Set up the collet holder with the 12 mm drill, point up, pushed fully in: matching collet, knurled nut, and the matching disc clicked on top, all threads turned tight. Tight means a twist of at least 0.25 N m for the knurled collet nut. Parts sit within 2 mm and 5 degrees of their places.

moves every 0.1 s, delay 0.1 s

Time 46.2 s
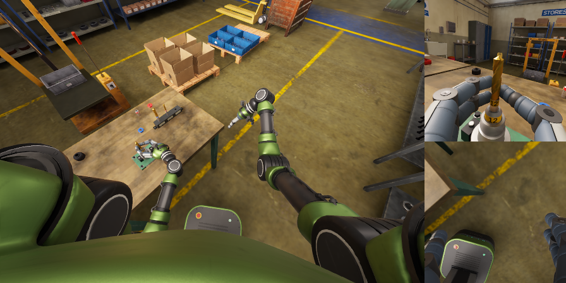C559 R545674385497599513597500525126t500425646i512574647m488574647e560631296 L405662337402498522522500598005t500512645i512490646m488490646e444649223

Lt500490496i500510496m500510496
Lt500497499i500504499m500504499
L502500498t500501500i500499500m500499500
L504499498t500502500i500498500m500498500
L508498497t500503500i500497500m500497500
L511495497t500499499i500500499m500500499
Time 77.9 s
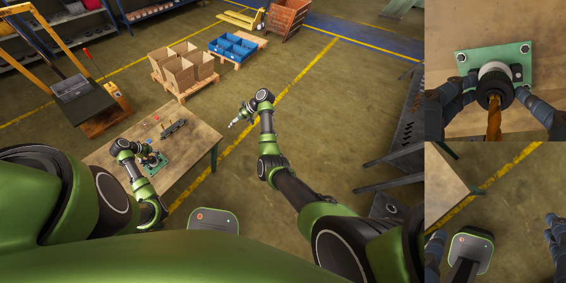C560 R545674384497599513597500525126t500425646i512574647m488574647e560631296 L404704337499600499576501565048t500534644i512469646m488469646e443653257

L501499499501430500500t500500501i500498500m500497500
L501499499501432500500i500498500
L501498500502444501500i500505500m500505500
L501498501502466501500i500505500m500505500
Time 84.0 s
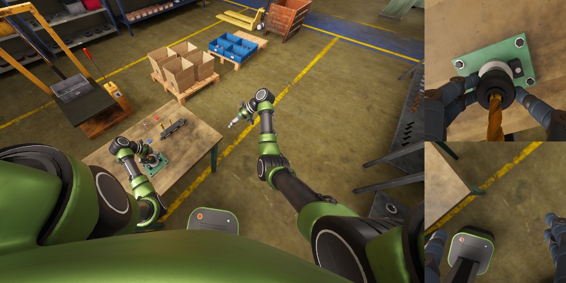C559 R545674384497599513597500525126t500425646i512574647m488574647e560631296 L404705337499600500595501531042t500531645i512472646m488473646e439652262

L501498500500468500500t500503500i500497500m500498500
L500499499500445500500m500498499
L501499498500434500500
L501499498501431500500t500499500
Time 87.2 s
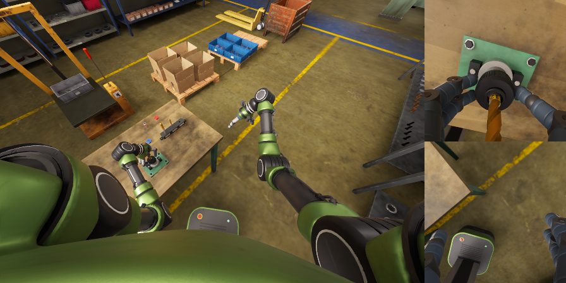C559 R545674384497599513597500525126t500425646i512574647m488574647e560631296 L404704337500600499544501590050t500535645i512468647m488469646e446653253

L501499500501434501500t500497500i500503500m500503500
L500498501502454501500t500500501i500505500m500505500
L500498501502479501500m500505500
L500499499501512501500t500501500i500505500m500501500
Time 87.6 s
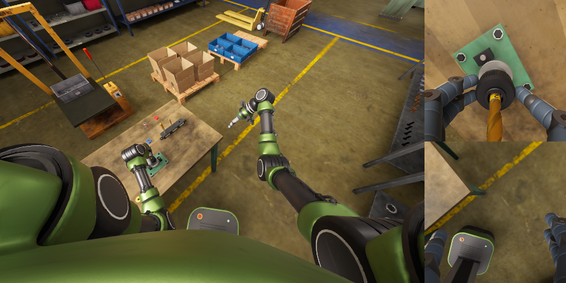C559 R545674384497599513597500525126t500425646i512574647m488574647e560631296 L404704337500600499477501597047t500534646i512470647m488471647e450653246

L500500499500539500500t500494499i500503499m500503499
L500500499500557500500t500486497i500509498m500509498
L500499500501565500500t500478494i500514496m500515496
L500499500501568499500t500478493i500516495m500515496
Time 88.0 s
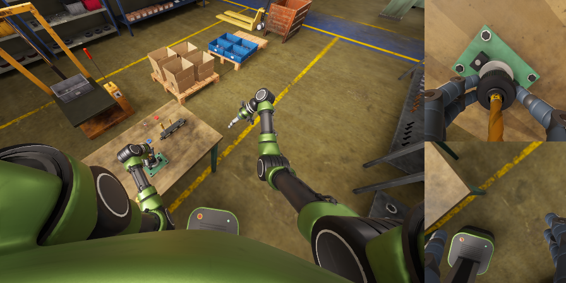C559 R545674384497599513597500525126t500425646i512574647m488574647e560631296 L404705337499600499520501598043t500532645i512472646m488473646e450653248

L500498500501569499500t500478493i500518495m500517495
L500498500501569499500
L500498500501567499500t500482495i500515496m500515496
L501498500500551499500t500492499i500506499m500506499
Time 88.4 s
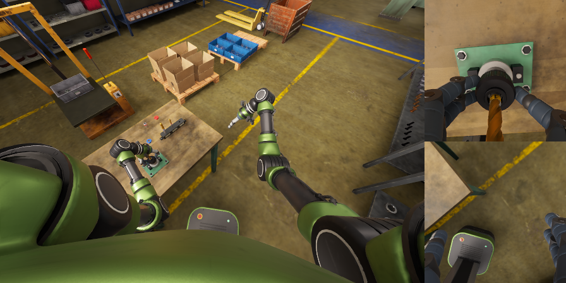C559 R545674384497599513597500525126t500425646i512574647m488574647e560631296 L404705337499600500585501552041t500531645i512472646m488473646e443653257

Lt500501500i500499500m500499500
L501498500500494500500t500502500i500498500m500498500
L500499499500463500500t500503500i500497500m500497500
L500499499500442500500
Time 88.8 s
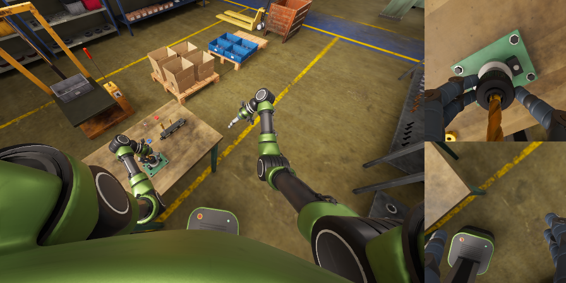C560 R545674384497599513597500525126t500425646i512574647m488574647e560631296 L404704337500600500596500529046t500533645i512470646m488470646e439652263

L501499498500433500500t500502500
L501499498501430500500t500501500i500497500m500498500
L501499499501430501500m500498500
L501499499501431501500m500498500
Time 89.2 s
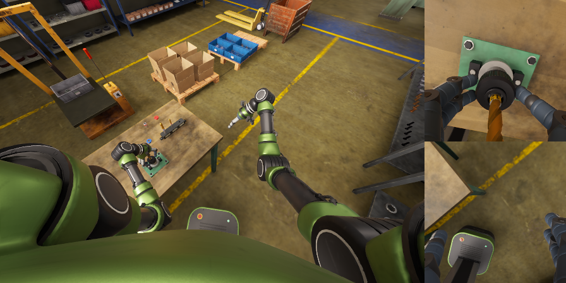C559 R545674384497599513597500525126t500425646i512574647m488574647e560631296 L404705337500600499547501588050t500535645i512468646m488468646e445653254

L501498500501433501500t500499500i500502500m500501500
L501498501502450501500t500495500i500505500m500504500
Lt500500501
L501499499501506500500t500501500i500505500m500505500
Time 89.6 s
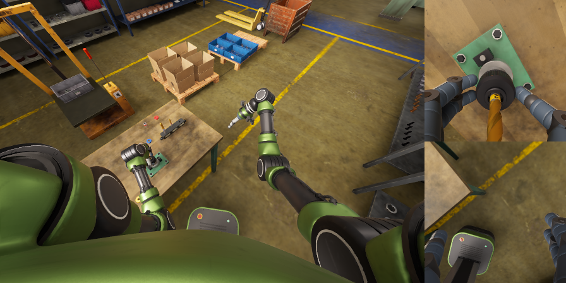C559 R545674384497599513597500525126t500425646i512574647m488574647e560631296 L404704337500600499478501598047t500533645i512469646m488469646e450653246

L500500498500534500500i500499500m500504500
L500500499500554500500t500494499i500504500
L500499500501564500500t500484497i500509498m500508498
L500499501501568500500t500477494i500516496m500514496
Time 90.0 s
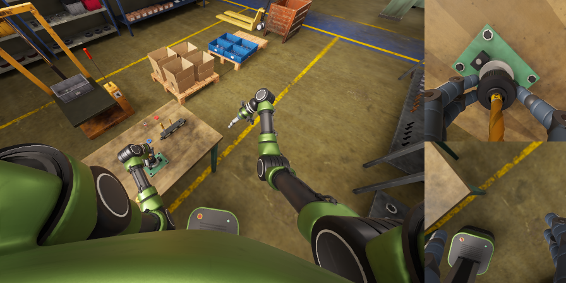C559 R545674384497599513597500525126t500425646i512574647m488574647e560631296 L404705337500600499517501599044t500533645i512471647m488472646e450653247

L500498500501569499500t500478493i500516495m500515495
L500498500501569499500t500478493i500518495m500517495
L499498500501568499500t500480494
L500498500500555499500t500490498i500509498m500508498
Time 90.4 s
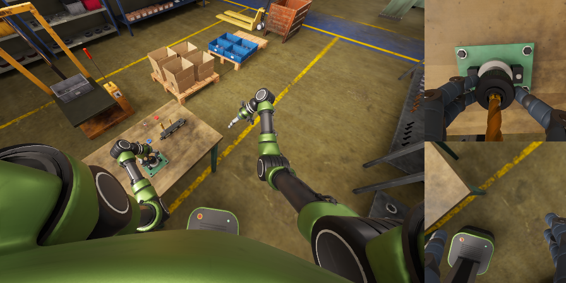C559 R545674384497599513597500525126t500425646i512574647m488574647e560631296 L404705337499600500583501555041t500530645i512472646m488473646e443653257

L500498500500534499500t500501500i500499500m500500501
L500498500500501500500t500502500i500498500m500498500
L500498500500468500500t500503500i500497500m500497500
L500499499500445500500t500503500i500497500m500497500
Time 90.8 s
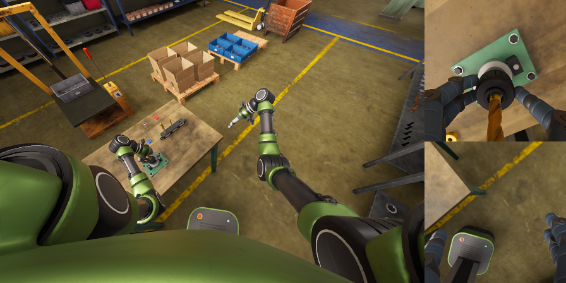C560 R545674384497599513597500525126t500425646i512574647m488574647e560631296 L404705337500600500596500527046t500533645i512470647m488470647e439652263

L501499498500434500500m500498500
L501499498500431500500t500501500i500497500m500498500
L501499499501430500500i500498500m500498500
L501499499501431501500m500498500
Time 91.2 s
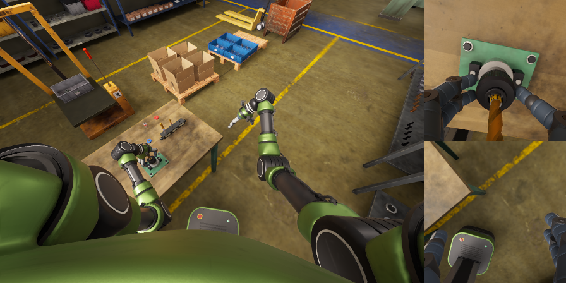C559 R545674384497599513597500525126t500425646i512574647m488574647e560631296 L404705337500600499551501586050t500535645i512467647m488468647e445653254

L501499500501432501500
L501498501502446501500t500496501i500505500m500505500
L501498501502468501500m500505500
L501499499501499500500t500496500i500505500m500505500
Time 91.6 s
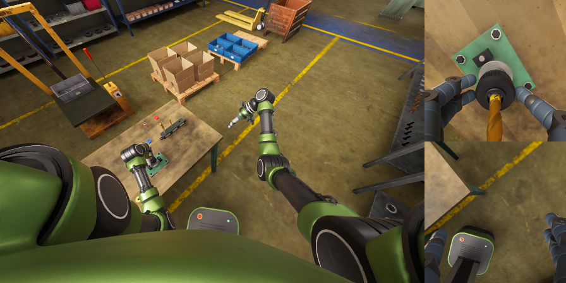C559 R545674384497599513597500525126t500425646i512574647m488574647e560631296 L404704337500600499480501598048t500533645i512468647m488469647e450653246

L500500498500529500500t500499500i500505500m500505500
L500500499500551500500t500492498i500505499m500505499
L500500500501563500500t500483495i500510497m500510497
L500499500501567500500t500476492i500515496m500515496
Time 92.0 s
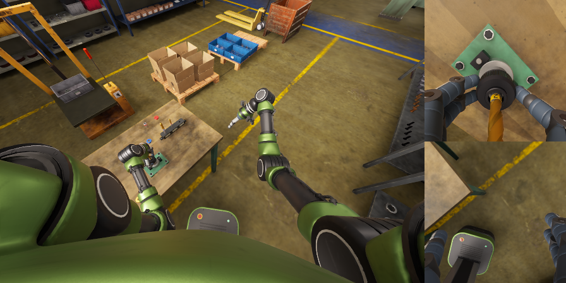C559 R545674384497599513597500525126t500425646i512574647m488574647e560631296 L404705337500600499513501599043t500532645i512471647m488472647e450653247

L500499500501568500500t500477493
L500498499501569499500i500516496m500516496
L500498499500569499500
L500498500500559499500
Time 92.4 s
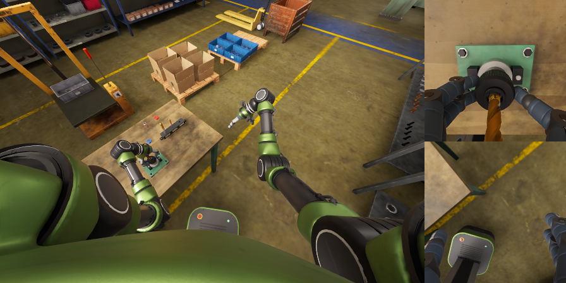C560 R545674384497599513597500525126t500425646i512574647m488574647e560631296 L404705337499600500581501559041t500530644i512471646m488472646e443653256

L500498500500537499500
hold
hold
hold
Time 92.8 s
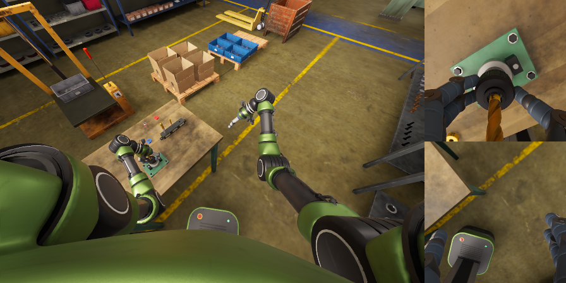C560 R545674384497599513597500525126t500425646i512574647m488574647e560631296 L404705337500600501598500520041t500530645i512471646m488472646e438652263

hold
L500498500500501500500t500488497i500509498m500509498
L500498500500498500500t500499500i500501500m500501500
L500499500500479500500t500501500i500499500m500499500
L500499500500456500500t500502500i500497500m500498500
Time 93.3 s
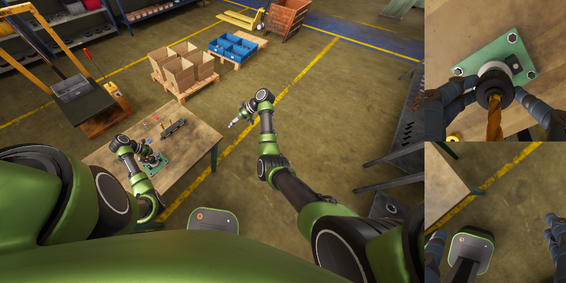C559 R545674384497599513597500525126t500425646i512574647m488574647e560631296 L404705337500600500598500520043t500531645i512471646m488471646e438652264

L500499499500439500500t500503500i500497500m500497500
L501499498500432500500t500502500
L501499498501430500500
L501499498501430501500i500498500m500498500
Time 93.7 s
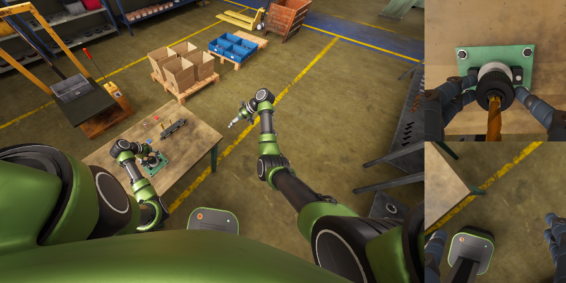C560 R545674384497599513597500525126t500425646i512574647m488574647e560631296 L404705337500600499569501572049t500534645i512468646m488468647e444653256

L501499499501431501500
L501499500502435501500t500497501i500503500m500503500
L501498501502454501500t500496501i500505500m500505500
L501498500502479501500
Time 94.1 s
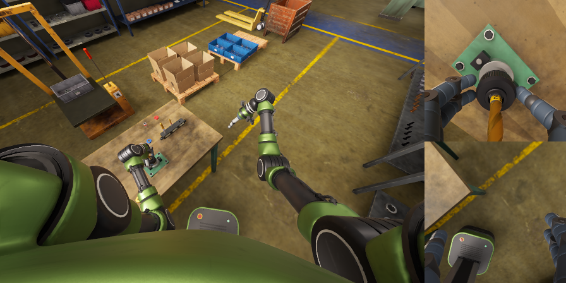C559 R545674384497599513597500525126t500425646i512574647m488574647e560631296 L404705337500600499494501600050t500534645i512467646m488467647e450653247

L501499499501512500500t500501500i500505500m500505500
L500500498500539500500t500496499i500502500m500503500
L500500499500557500500t500487496i500508498m500508498
L500499500500565500500t500478493i500513496m500513496
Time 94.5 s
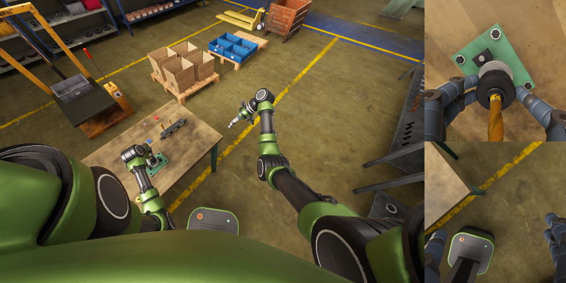C559 R545674384497599513597500525126t500425646i512574647m488574647e560631296 L404705337500600500493500600045t500533646i512471647m488472647e451653246

L500499500500568499500t500476493i500515496m500515496
L500498500501569499500t500477493i500515496m500515496
L500498499501569499500i500516496
L500498499500568499500t500481495i500514497m500514497
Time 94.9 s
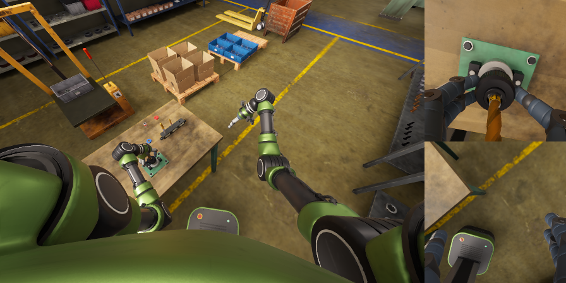C560 R545674384497599513597500525126t500425646i512574647m488574647e560631296 L404705337499600499565501576041t500530645i512472646m488472646e445653254

L500498500500552499500t500492498i500506499m500506499
Lt500501500i500499500m500499500
L500498499500494499500t500502500i500498500m500498500
L500499499500463500500t500503500i500497500m500497500
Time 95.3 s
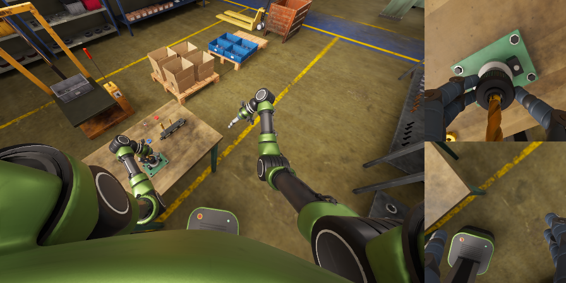C560 R545674384497599513597500525126t500425646i512574647m488574647e560631296 L404705337499600501598500522043t500531645i512471646m488471647e438652263

L501499498500442500500i500497500
L501499498500433500500
L501499498501430499500
L501499499501430500500i500499500m500498500
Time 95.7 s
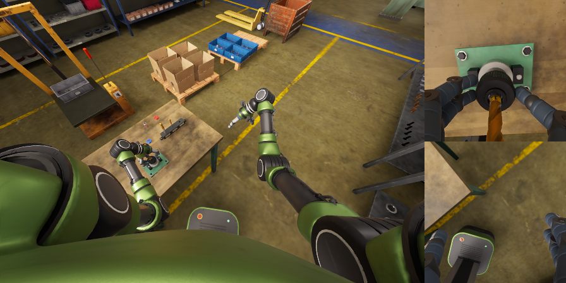C560 R545674384497599513597500525126t500425646i512574647m488574647e560631296 L404705337499600499572501569049t500534645i512468646m488469647e444653256

L501499499501431500500i500499500
L501499500501433501500t500501501i500501500m500502500
L501498501502450501500i500505500m500505500
L501498501
